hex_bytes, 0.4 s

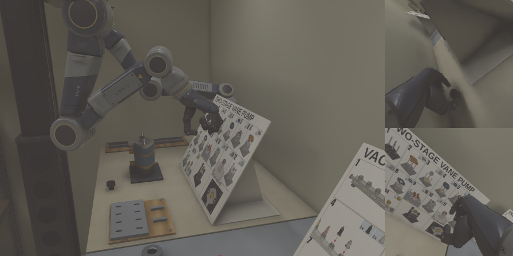R 24 255 818, 0 100 0, 97 0 23, 16, tips 17 25 106, 17 69 108, 6 43 74, -10 40 66, -21 39 59. L 178 417 1158, 18 98 4, -23 0 97, 23, tips 15 -20 124, 15 -73 126, 6 -44 74, -10 -40 66, -22 -39 59. Base. Camera 1308, -1 27 96, 100 2 0

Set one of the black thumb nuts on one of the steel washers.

800800800800800800D5A80080080080080080080080080080080080080080080081D8048A3800800800C20800800800800800800800800800800800800800800800800800800
